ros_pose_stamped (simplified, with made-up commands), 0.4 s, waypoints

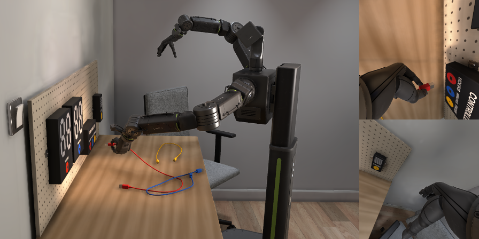R 562 -95 450, 0 0 -100, 100 0 0, 81, tips 13 -10 103, 18 89 104, 3 90 105, -11 90 102, -24 88 86. L 550 491 107, 84 -53 -15, 8 -15 99, 1, tips 15 -29 104, 14 -48 105, 6 -38 53, -9 -36 47, -18 -35 43. Base. Camera -356 1961 654, 36 -90 -24, -92 -38 3
right_pose: {position: {x: 0.5624, y: -0.0946, z: 0.4499}, orientation: {x: 0.707, y: 0.707, z: -0.001, w: 0.000}}
right_gripper: {position: 0.0806}
right_thumb: {thumb_x: 0.0125, thumb_y: -0.0104, thumb_z: 0.1033}
right_index: {index_x: 0.0177, index_y: 0.0890, index_z: 0.1043}
right_middle: {middle_x: 0.0033, middle_y: 0.0896, middle_z: 0.1053}
right_ring: {ring_x: -0.0105, ring_y: 0.0899, ring_z: 0.1022}
right_little: {little_x: -0.0237, little_y: 0.0878, little_z: 0.0858}
left_pose: {position: {x: 0.5504, y: 0.4911, z: 0.1071}, orientation: {x: 0.679, y: 0.335, z: 0.341, w: 0.557}}
left_gripper: {position: 0.0011}
left_thumb: {thumb_x: 0.0153, thumb_y: -0.0292, thumb_z: 0.1038}
left_index: {index_x: 0.0142, index_y: -0.0480, index_z: 0.1053}
left_middle: {middle_x: 0.0056, middle_y: -0.0378, middle_z: 0.0525}
left_ring: {ring_x: -0.0088, ring_y: -0.0357, ring_z: 0.0468}
left_little: {little_x: -0.0183, little_y: -0.0350, little_z: 0.0429}
base: {forward: 0.0000, left: 0.0000, turn_left: 0.000}

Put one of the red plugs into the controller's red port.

right_pose: {position: {x: 0.5625, y: -0.0947, z: 0.4498}, orientation: {x: 0.707, y: 0.707, z: -0.002, w: 0.000}}
left_pose: {position: {x: 0.6009, y: 0.4853, z: 0.0904}, orientation: {x: 0.605, y: 0.356, z: 0.353, w: 0.618}}
left_gripper: {position: 0.0000}
left_thumb: {thumb_x: 0.0173, thumb_y: -0.0445, thumb_z: 0.0979}
left_index: {index_x: 0.0161, index_y: -0.0327, index_z: 0.0991}
left_ring: {ring_x: -0.0090, ring_y: -0.0360, ring_z: 0.0464}
left_little: {little_x: -0.0180, little_y: -0.0350, little_z: 0.0429}
base: {forward: 0.0001, left: -0.0002, turn_left: 0.000}
